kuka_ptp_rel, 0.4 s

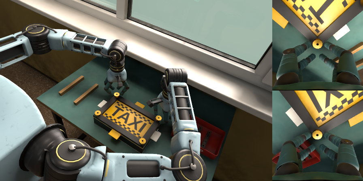R joints 70 57 -64 97 -100 100 158, 495 -299 81, 0 0 -100, 53 85 0, 30, tips 19 -23 130, 19 23 131, -19 12 128, -19 -13 127. L joints 91 2 -91 69 -89 89 -156, 490 -54 82, 0 0 -100, -72 69 0, 31, tips 19 24 130, 19 -23 131, -19 -13 128, -19 12 127. Torso joints 574. Base. Camera -11 -420 731, 62 32 -72, 55 -83 10

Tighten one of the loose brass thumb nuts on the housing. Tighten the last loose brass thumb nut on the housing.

R: PTP_REL {A1 1.16, A2 -1.55, A3 -1.47, A4 0.47, A5 0.48, A6 -0.04, A7 -48.21}
R: GRIP(34.4)
R: SET_thumb({thumb_x 0.0, thumb_y 0.6, thumb_z 1.0})
R: SET_index({index_x 0.0, index_y -0.9, index_z 0.0})
R: SET_middle({middle_x 0.0, middle_y 4.8, middle_z 2.0})
R: SET_ring({ring_x 0.0, ring_y -5.0, ring_z 2.0})
L: PTP_REL {A1 0.29, A2 2.13, A3 -0.31, A4 5.52, A5 0.16, A6 -0.24, A7 53.26}
L: GRIP(34.3)
L: SET_thumb({thumb_x 0.0, thumb_y -1.2, thumb_z 0.9})
L: SET_middle({middle_x 0.0, middle_y -5.1, middle_z 2.1})
L: SET_ring({ring_x 0.0, ring_y 5.8, ring_z 2.1})
